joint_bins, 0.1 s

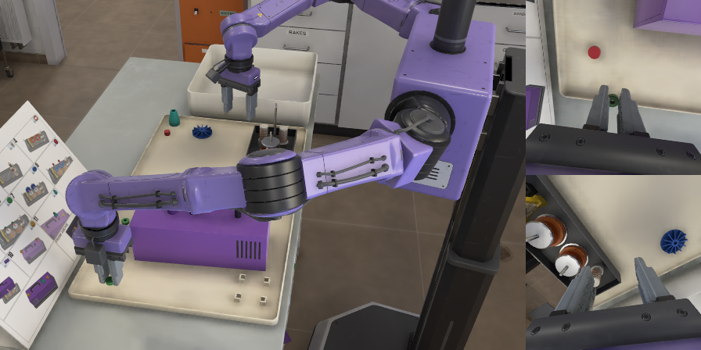R joints 105 24 72 91 76 94 -43, 512 -59 997, 0 0 -100, 98 -21 0, 59. L joints 105 55 49 65 88 81 -101, 572 479 913, 0 0 -100, -99 -16 0, 17. Torso joints 787. Base. Camera 66 1076 1742, 25 -75 -62, -94 -33 2

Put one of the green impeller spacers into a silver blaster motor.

127 127 126 113 130 129 113 161 141 131 126 140 123 137 134 34 128 128 128 128
